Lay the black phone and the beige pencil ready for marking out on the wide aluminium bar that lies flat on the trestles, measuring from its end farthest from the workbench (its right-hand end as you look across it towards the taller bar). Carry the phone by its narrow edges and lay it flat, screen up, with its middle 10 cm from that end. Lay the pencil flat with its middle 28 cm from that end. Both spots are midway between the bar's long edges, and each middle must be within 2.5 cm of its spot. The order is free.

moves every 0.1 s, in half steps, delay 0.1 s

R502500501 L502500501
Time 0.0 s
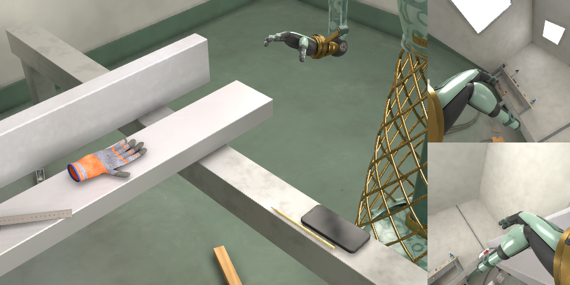C537 R537688594455490411417468545081t513490603i518589604m503590605e578653640 L614660441408484465466495594081t513510603i518411604m503411605e673625469

Rm500499500
Ri498500500m500484499
Ri496500500m500463488
Ri496500500m501453468
Ri497500500m502465463
hold
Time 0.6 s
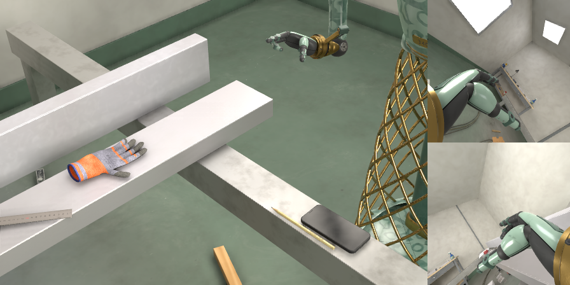C537 R537688594455490411417468545063t513490603i514589604m504541577e578653640 L614660441408484465466495594081t513510603i518411604m503411605e673625469

Rm501496488
Rm500498494
Rt500501500m500500496
R499504493506496501500t500508501i500492501m500500497
R497508477515490500500t500511498i500489497
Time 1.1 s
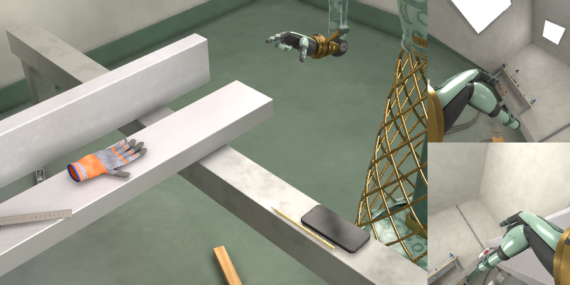C537 R537688593456492410417467544057t513492604i513587605m505537563e578653640 L614660441408484465466495594081t513510603i518411604m503411605e673625469

R495508465527482498500t500514492i500486490
R494508463540474498500t500513487i500488487
R492508462547470496500t500510489i500490490
R492506462547468496500t500510493i500490495
R492506462547470496500t501509497i501490499
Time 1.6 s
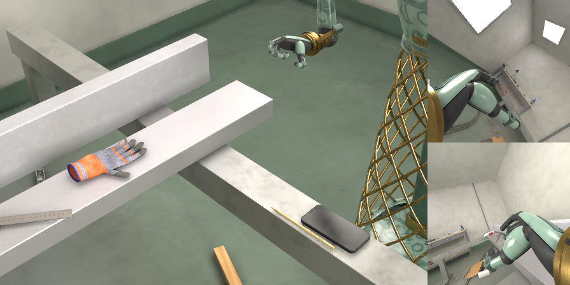C537 R535692583479527406409459509027t513511591i513566592m505537562e565643641 L614660441408484465466495594081t513510603i518411604m503411605e673625469

R493506460547470496500t501512499i501490500
R493506460547468496500t500503499i500498499
R494508458547468496500t500507498i501494497m500500498
R495508456546470498500t500501500i500498500m500501500
R495508456546470498500i500498501m500500501
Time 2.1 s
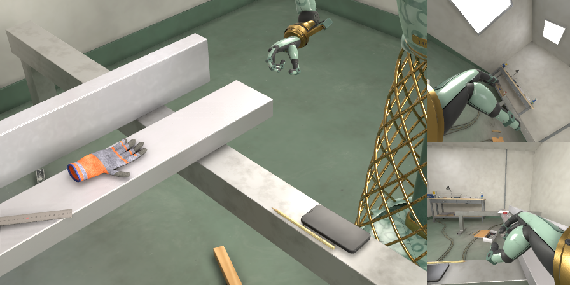C537 R534695572505566425412468466012t514522590i515556590m505537561e543626629 L614660441408484465465495594081t513510603i518411604m503411605e673625469

R496508457547470496500t501501501m500500501
R495508456547468496500t501504499i501495499m500500499
R493510449544470499500t501510496i502489495m500500497
R492516438538476499500t500502499i500498499m500499500
R492522423525484498500t500497501i499504502m500500501
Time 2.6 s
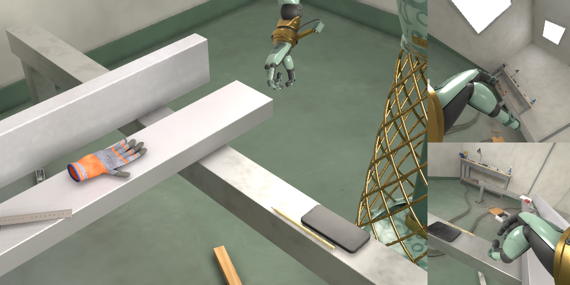C537 R533699559523590462425491434002t515528588i516549588m505536561e533612606 L614660441408484465465495594081t513510603i518411604m503411605e674625469

R490528407511494500500m500500502
R489534398
R488534395t500499501 L501498503
R488532399
R489530404
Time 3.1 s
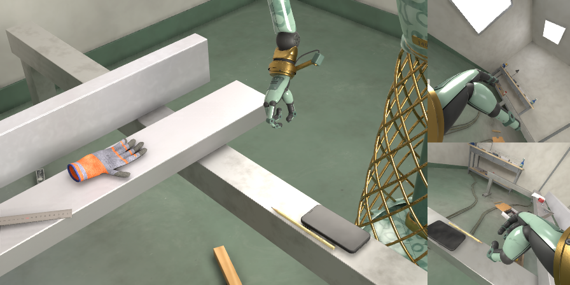C537 R530708532525591468427496431010t515523591i514555592m505536562e531620580 L614660440408484465465495594081t513510603i518411604m503411605e674625469

R488526417
R489520434
R492512462
hold
R497500501
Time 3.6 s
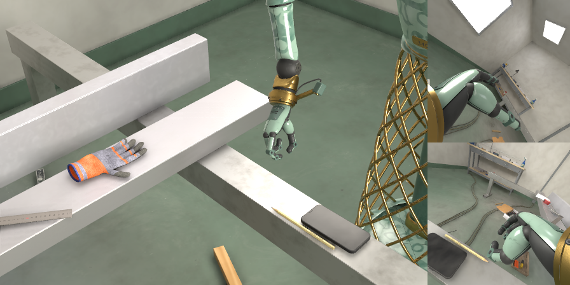C537 R529713516524591467427495432010t515523591i514555592m505536562e534625569 L614660440408484465465495594081t513510603i518411604m503411605e674625470

hold
hold
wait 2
R500498504
hold
hold
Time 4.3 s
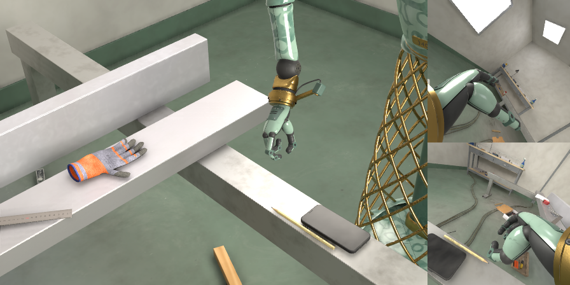C537 R529713517524591467427495432010t515523591i514555592m505536562e534625569 L614660440408484465466495594081t513510603i518411604m503411605e674625470

hold
R501504503 L501502503
R501516503e501518498 L501514503e494514498
R501530503e501532498 L501528503e496530498
R499542502e501544498 L501542503e491540496
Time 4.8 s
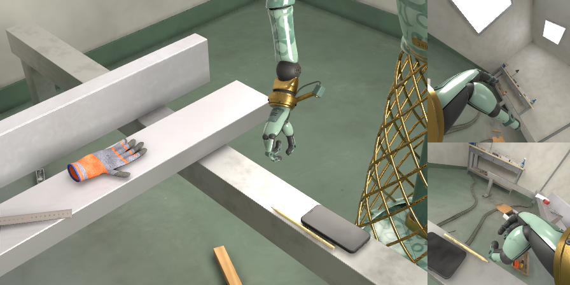C537 R529716517524591467427495432010t515523591i514555592m505536562e534629569 L614664441408484465466495594081t513510603i518411604m503411605e673628469

R499550502e501552498 L499550502e485548494
R501550503e501552498 L499550502e491548496
R501546503e500548500 L501546503e496546498
R501544503e500546500 L502544505e496546498
R501544503e501546498 L500542504e496544498
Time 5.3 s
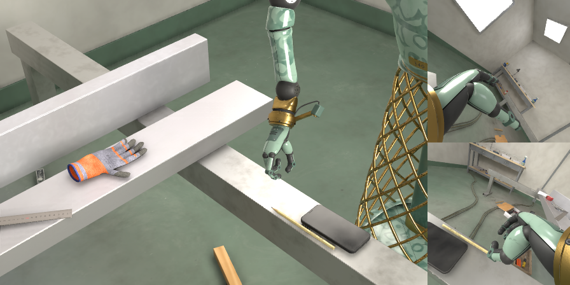C537 R529730517524591467427495432010t515523591i514555592m505536562e534642569 L614677441408484465465495594081t513510603i518411604m503411605e672641469

R501544503e501548498 L499544502e494544498
R499544502e501548498 L501544503e496544498
R499542502e501546498 L501542503e498542499
R501538503e500540500 L501536503e500540500
R501528503e500530500 L501526503e511536505
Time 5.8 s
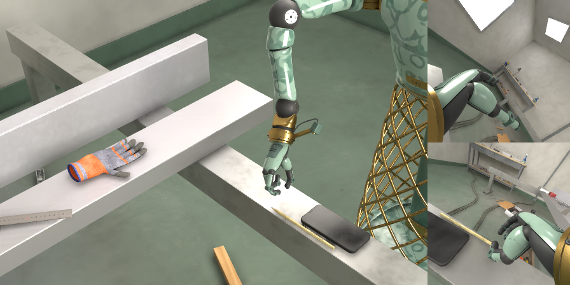C537 R529742517524591467427495432010t515523591i514555592m505536562e534654569 L614689440408484465466495594081t513510603i518411604m503411605e672653469

Re500516500 Le511522505
R502502501 L501500503
hold
hold
hold
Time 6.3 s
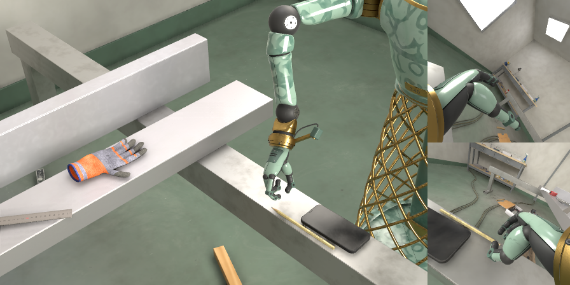C537 R529743517524591467427494432010t515523591i514555592m505536562e534656569 L614691441408484465466495594081t513510603i518411604m503411605e674655469

R505508487
R511516470499500497500
R514526458
R512536455
R510534465
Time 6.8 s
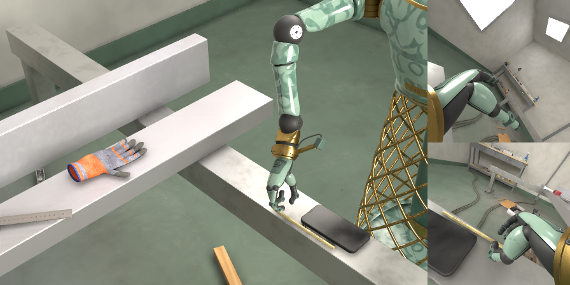C537 R531749508525591467427495432010t515523591i514555592m505536562e537662563 L614691440408484465465495594081t513510603i518411604m503411605e674655469

R506528481
R503516493
hold
hold
hold
R501502503
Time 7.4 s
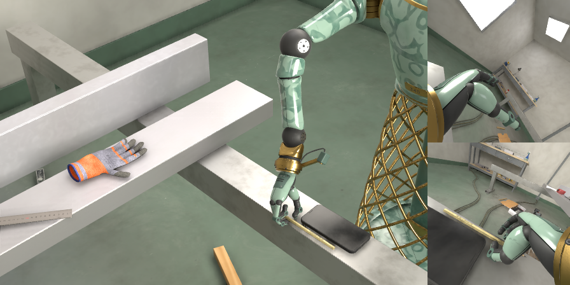C537 R532753505525591467427495432010t515523591i514555592m505536562e539667561 L614691441408484465466495594081t513510603i518411604m503411605e674655469

R501506503
R501508503
R501508503
R499500502
hold
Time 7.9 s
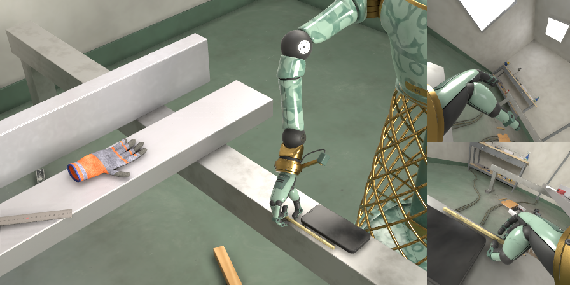C537 R532753505525591467427495432010t515524590i514555592m505536562e540668561 L615691441408484465466495594081t513510603i518411604m503411605e673655469

R502500501
R503500503
Rt499500500
hold
Rt499501500i500498500
Rt500504500i501495500
hold
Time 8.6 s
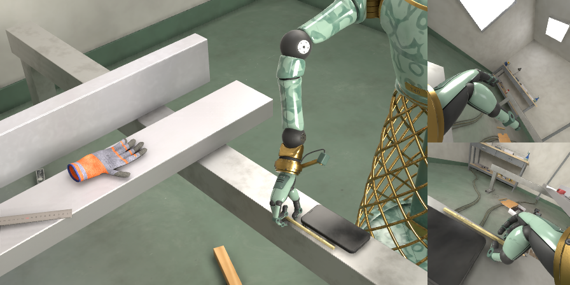C537 R532753505525591467427495432009t515524590i515554592m505536562e539667561 L614691441408484465466495594081t513510603i518411604m503411605e674655469

Rt500504500i501495500
Ri500495500
Ri500495500
Rt500497500i501495500
Ri501495499
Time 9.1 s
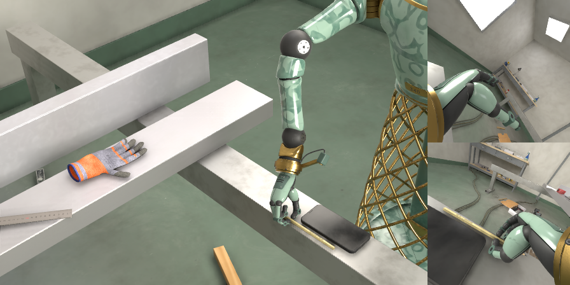C537 R532753505525591467427495432000t515529590i515547592m505536562e540667561 L614691441408484465466495594081t513510603i518411604m503411605e674655469

Rt500501500i500498499m500500499
Rm500500498
Rt500504499i500500499m500500497
Ri500499499m500500497
Ri500498499
Rt500502500m500500498
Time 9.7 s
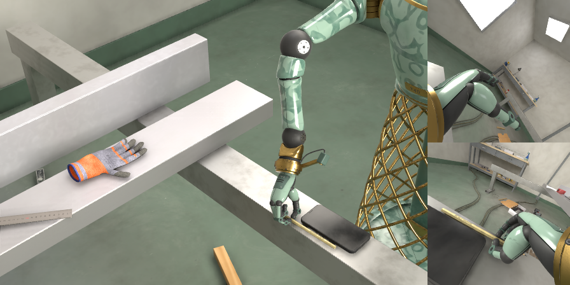C537 R532753505525591467427495432000t515529590i516545591m505537559e540667561 L614691441408484465466495594081t513510603i518411604m503411605e674655469

hold
hold
R501492503
R500484504
R496470509498502499500
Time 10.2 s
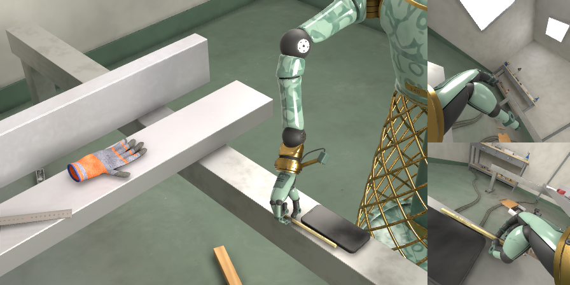C537 R532752505525591467427495432000t515529590i516544591m505537558e539666561 L614691441408484465466495594081t513510603i518411604m503411605e674655469

R492456518
R482448532500504500500
R473446549500512500500
R462448564500520500500
R455454576500528500500
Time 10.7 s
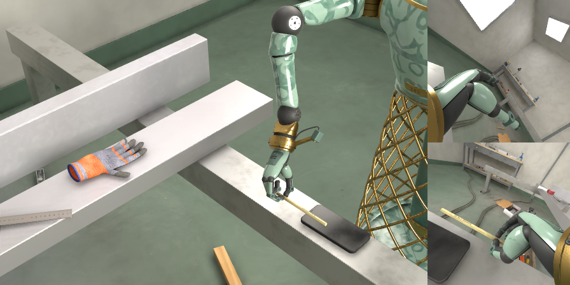C537 R526738516522591464421495439000t515529591i516544591m505537558e534652569 L614691441408484465466495594081t513510603i518411604m503411605e674655469

R450462583500534500500
R446468586502534501500t500503499i501497499
R444474587502534501500m500500499
R442478586500534500500
R442482586500534500500
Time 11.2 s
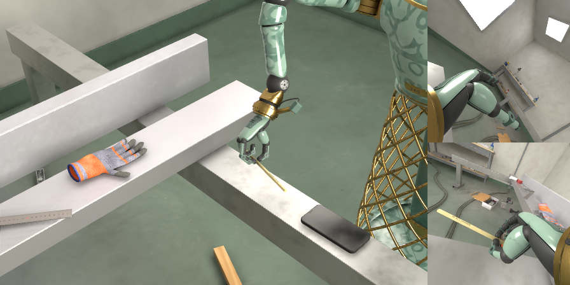C537 R510730538510591459406495467000t515529591i516544592m505537557e531642585 L614691441408484465466495594081t513510603i518411604m503411605e674655469

R440486585502536501500
R438490584502536501500
R438494584502534501500
R436496584502534501500
R434498583502536501500
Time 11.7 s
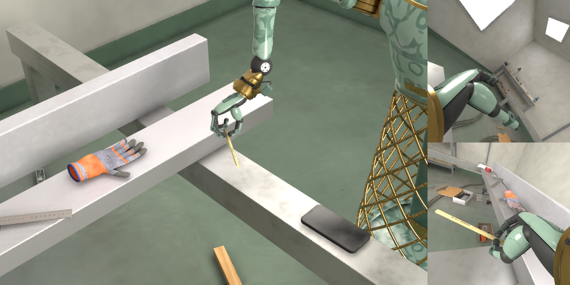C537 R493727561497591459400496499000t515529591i517544592m505537557e531640597 L614691441408484465466495594081t513510603i518411604m503411605e674655469

R435502581502536501500
R435506581502534501500
R435512577501532503500
R437516571501528503500
R446522560502520501500
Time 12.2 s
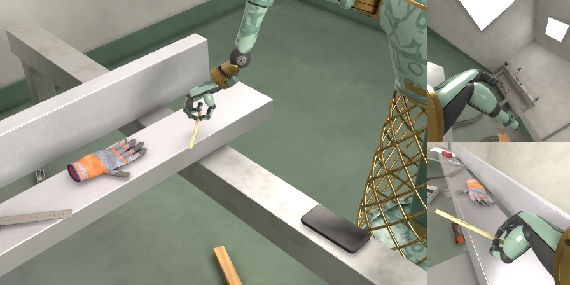C537 R474730582484591462404495528000t515529591i517544592m505537557e531646602 L614691441408484465466495594081t513510603i518411604m503411605e674655469

R458526547500510500500
R471526531499504502500
R485524520
R494516508
hold
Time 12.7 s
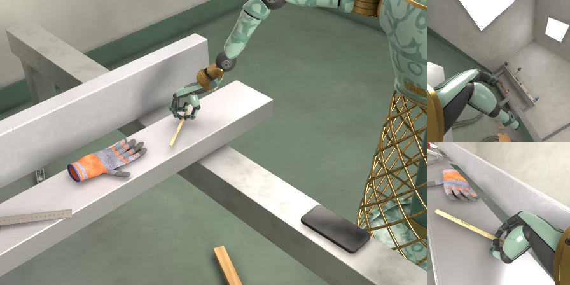C537 R467736590482591463406495533000t515529591i517544592m505537557e531656605 L614691441408484465466495594081t513510603i518411604m503411605e674655469

hold
hold
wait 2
R505498498t501503498i500498499
hold
hold
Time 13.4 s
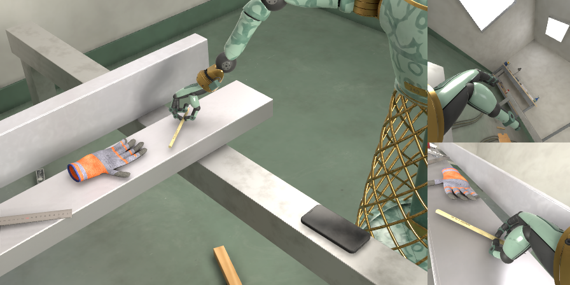C537 R467736589482591463406495533000t515529590i516544592m505537557e531656605 L614691441408484465466495594081t513510603i518411604m503411605e674655469

hold
R502502501
R502504501
R502506501
R502506501
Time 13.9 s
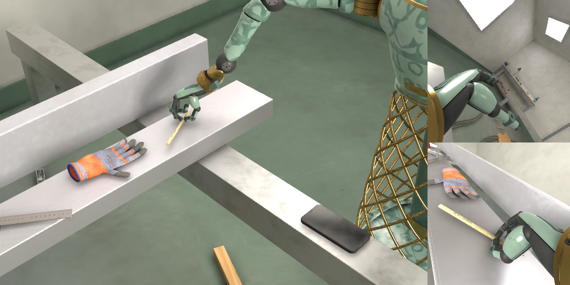C537 R467737589482591463406495533000t515529590i516544592m505537557e531657605 L614691441408484465466495594081t513510603i518411604m503411605e674655469

R502508501
R502508501
R503506499
R504508500
R502510501
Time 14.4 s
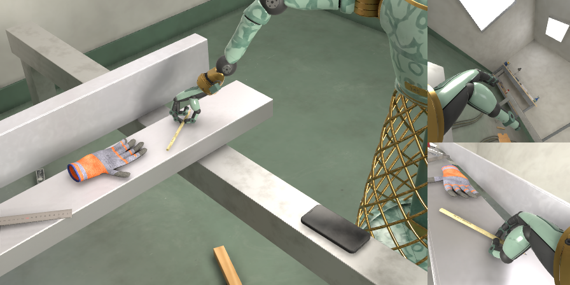C537 R467738589481591463406494533000t516529589i516545592m505537557e531659604 L614691441408484465466495594081t513510603i518411604m503411605e674655469

R502500501
hold
hold
hold
R502500501
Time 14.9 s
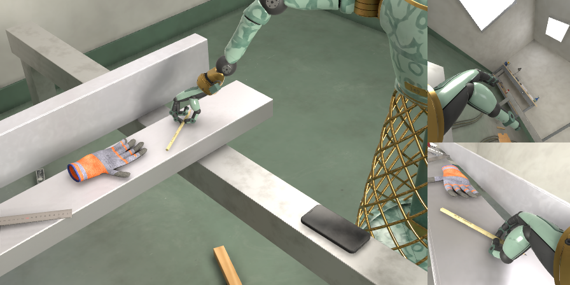C537 R467738589482591463406495533000t515529590i516544592m505537557e531658604 L614691441408484465466495594081t513510603i518411604m503411605e673655469

hold
Rt500501500i500499500
R502498501t500501500i500499500
Rt500499500i500501500
R502498501t500497500i500503500
R502496501t500496500i500505500
Rt500493501i499510500m500500501
R505490498t499494501m500500503
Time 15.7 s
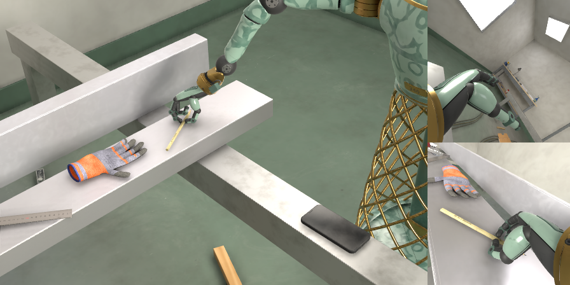C537 R467738589482591463406495533004t515526590i516548592m505537557e531658605 L614691441408484465466495594081t513510603i518411604m503411605e674655469

R509480493t498488501i498514499m500500504
R519472482t498484504i498519503m500500504
R535470465500498500500t499484510i498523512
R552470450501492498500t500481512i499523512
R563474438501482498500t502481508i500515507
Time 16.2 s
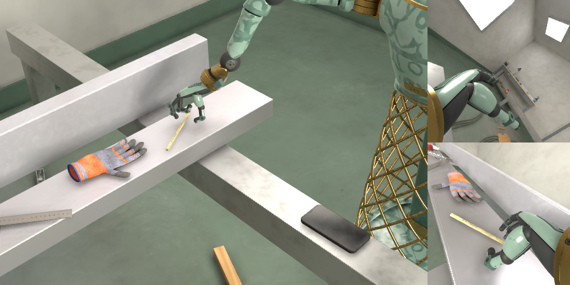C537 R473732584482591463405495532038t514506598i513576601m505536562e531647601 L614691441408484465465495594081t513510603i518411604m503411605e674655469

R569482429500476500500t500487503
R573488425500472500500t499494500i500503500
R576492424501468498500t498498499
R575494421499466497500
R575498421499468497500m500500501
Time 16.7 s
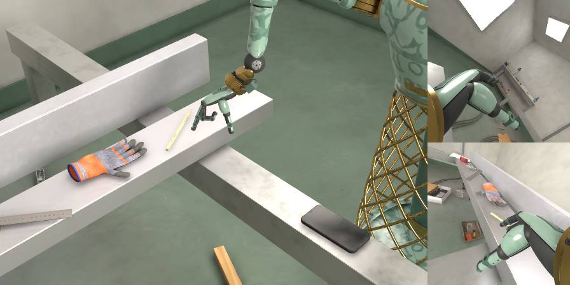C537 R492728564492592461400495508060t513490603i513589604m505536562e531639595 L614691441408484465465495594081t513510603i518411604m503411605e674655469

R574502423499468497500
R574504423499468497500
R574504423499468497500
R576506424499468497500
R575508425499468497500
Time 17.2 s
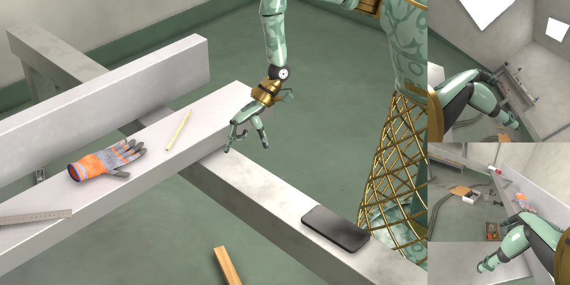C537 R513729543505592461402497479061t513489603i513589604m505536563e532639582 L614691441408484465465495594081t513510603i518411604m503411605e674655469

R573510425499468497500
R573512425499468497500
R571514424499468497500
R571518426499468497500
R571522426499468497500
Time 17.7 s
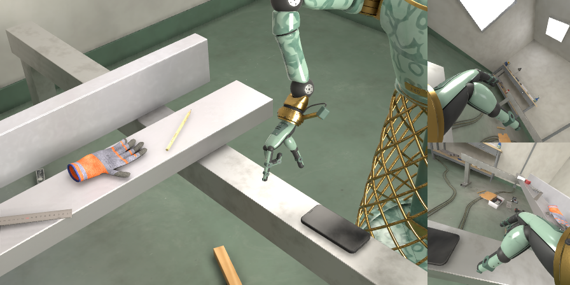C537 R533732522518592465413498451061t513489603i513589604m505536563e537644565 L614691440408484465465495594081t513510603i518411604m503411605e674655469

R570524428501470498500
R566528430501474498500
R561532439498482499500
R548532453498490499500
R533532468498494499500
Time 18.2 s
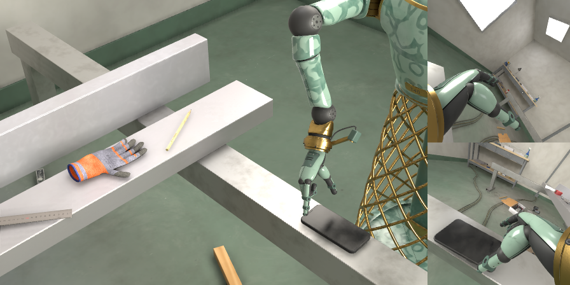C537 R551740503526592470426500433061t513489603i513589604m505536563e546652551 L614691440408484465465495594081t513510603i518411604m503411605e674655469

R518526484
R507512494
R502502501
hold
hold
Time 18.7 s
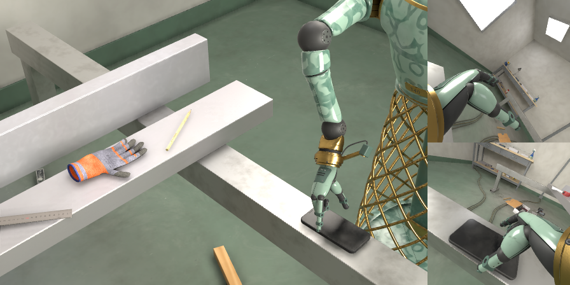C537 R555744500527592470427499431061t513489603i513589604m505536563e548656549 L614691441408484465466495594081t513510603i518411604m503411605e674655469

hold
hold
R496500505
hold
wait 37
R507512494
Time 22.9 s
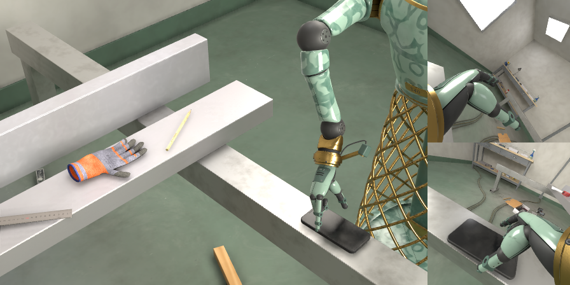C537 R554744500527592470427499431061t513489603i513589604m505536563e547656549 L614691441408484465466495594081t513510603i518411604m503411605e674655469

R514524488
R513528490
R507526494
R503516499
hold
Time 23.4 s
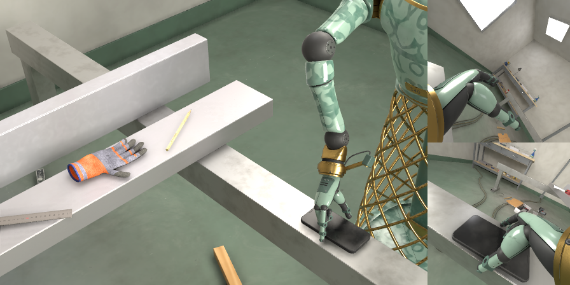C537 R557751497527592470427499431061t513489603i513589604m505536563e550662548 L614691440408484465466495594081t513510603i518411604m503411605e674655469

hold
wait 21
Rt500511501i500496501
hold
Rt500509501i500496501
Rt500502501i500493501
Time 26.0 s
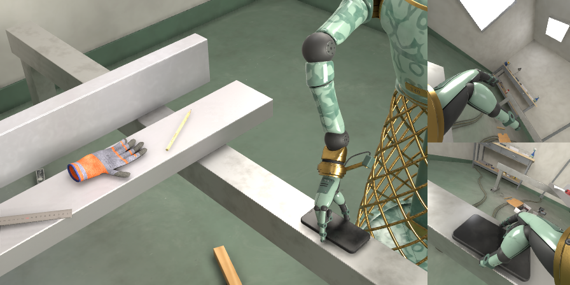C537 R557750497527592470427499431050t513498604i513585605m505536563e550662548 L614691441408484465466495594081t513510603i518411604m503411605e674655469

hold
Rt500504500i500498500
Rt500513501i500492502m500500499
Rt500521500i500484502m500500497
Rt500525499i500477502
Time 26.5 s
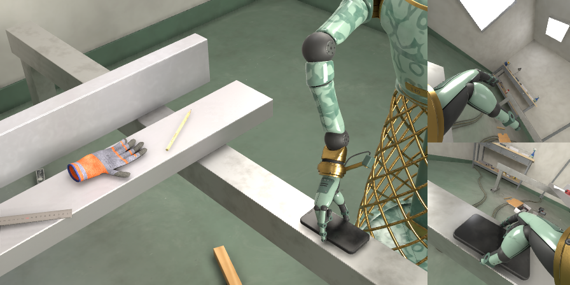C537 R557750498527592470427499431047t513500605i513582606m505537562e550662548 L614691441408484465466495594081t513510603i518411604m503411605e674655469

Rm500500497
Rm500500497
hold
Rm500500497
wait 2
R498492504m500500498
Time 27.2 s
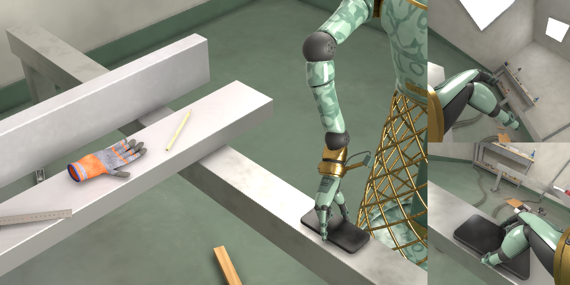C537 R557750498527591470427499431046t513500605i513582606m505537556e550662548 L614691441408484465466495594081t513510603i518411604m503411605e673655469

R495482507
R487468514
R480458526500502500500t502523499m500501498
R466452544498510499500
R456452557498516499500
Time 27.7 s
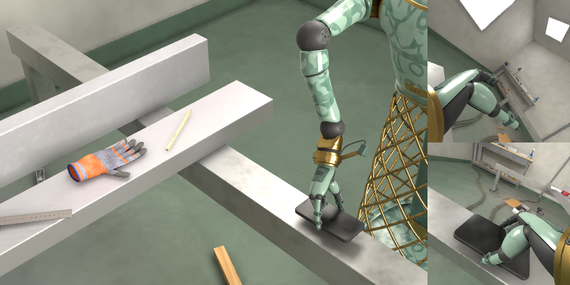C537 R552742503526591469425499434046t512501605i512582606m505537553e545653551 L614691440408484465466495594081t513510603i518411604m503411605e674655469

R452460567500526500500
R451468570500534500500
R450472572500538500500
R452476573500538500500
R453480576502538501500
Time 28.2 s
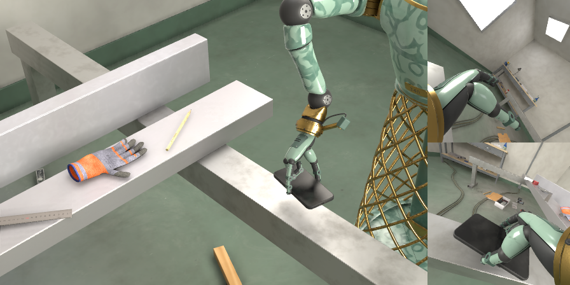C537 R538733521516591462409499459046t512501605i512582606m505538553e538644563 L614691441408484465466495594081t513510603i518411604m503411605e674655469

R453482576500538500500
R453482576500536500500
R454484578500536500500
R456486579502538501500
R457490580502538501500
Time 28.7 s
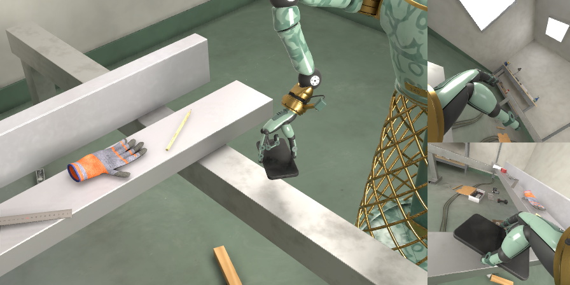C537 R525728542503591459400500493046t513501605i512582606m505538553e533640576 L614691441408484465466495594081t513510603i518411604m503411605e674655469

R460490579500538500500
R460490579500538500500
R461492581500538500500
R463494582502536501500
R465494583502536501500
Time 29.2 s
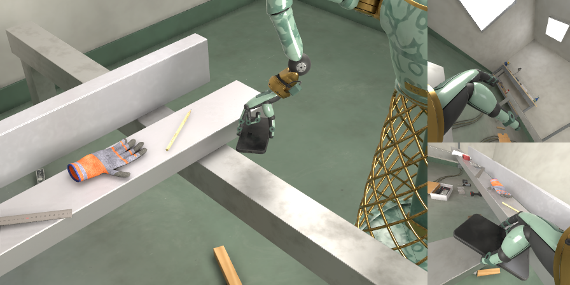C537 R513726563489591460404500528046t513501605i512582606m505538553e532637589 L614691441408484465466495594081t513510603i518411604m503411605e674655469

R466496581500538500500
R467498582500538500500
R468498584502538501500
R473500584502538501500
R475504585500536500500
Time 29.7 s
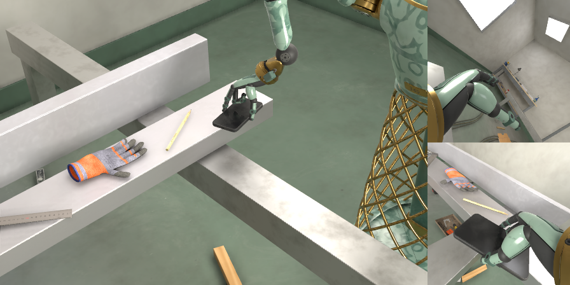C537 R504726586476591467420500559046t513501605i512582606m505538553e533635600 L614691441408484465466495594081t513510603i518411604m503411605e674655469

R478508586499534502500
R481512585501528503500
R486516574502518501500
R491520561502510501500
R497522542
